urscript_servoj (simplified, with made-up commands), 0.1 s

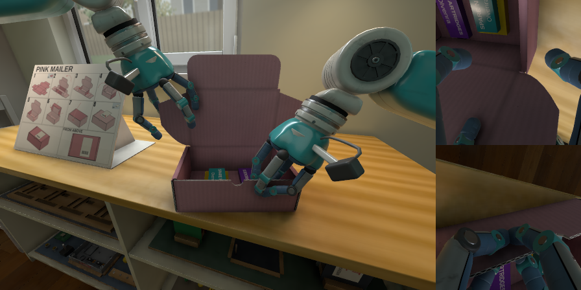R joints 46 37 -43 115 70 -84 23, 394 -78 56, 0 47 -88, 70 63 33, 1, tips 0 -6 121, 7 0 123, 0 8 123, -8 0 122. L joints 73 46 -56 108 75 -77 26, 490 83 154, 25 -35 -90, -62 66 -43, 85, tips 0 50 123, 49 0 123, 0 -49 123, -51 0 123. Torso joints 353. Base. Head 0 24. Camera 169 0 238, 91 0 -41, 0 -100 0
right: servoj([0.7944, 0.6505, -0.7485, 2.0047, 1.2270, -1.4648, 0.4049])
right: rq_move(254)
right: set_thumb([0.000, -0.006, 0.121])
right: set_index([0.007, 0.000, 0.123])
right: set_middle([0.000, 0.008, 0.123])
right: set_ring([-0.008, 0.000, 0.122])
left: servoj([1.2674, 0.7989, -0.9777, 1.8769, 1.3126, -1.3371, 0.4587])
left: rq_move(83)
left: set_thumb([0.000, 0.050, 0.123])
left: set_index([0.049, 0.000, 0.123])
left: set_middle([0.000, -0.049, 0.123])
left: set_ring([-0.051, 0.000, 0.123])
set_torso([0.353])
set_base([0.000, 0.000, 0.0000])
set_head([-0.0013, 0.4180])

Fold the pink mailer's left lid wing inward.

right: servoj([0.7872, 0.6420, -0.7654, 1.9841, 1.2187, -1.4632, 0.3968])
right: set_thumb([0.000, 0.022, 0.096])
right: set_index([-0.032, 0.000, 0.079])
right: set_middle([0.000, -0.032, 0.079])
right: set_ring([0.031, 0.000, 0.081])
left: servoj([1.2958, 0.7476, -0.9804, 1.8727, 1.2879, -1.4060, 0.7272])
left: rq_move(82)
left: set_index([0.050, 0.000, 0.123])
left: set_middle([0.000, -0.050, 0.123])
left: set_ring([-0.049, 0.000, 0.123])
set_base([0.000, 0.000, 0.0001])
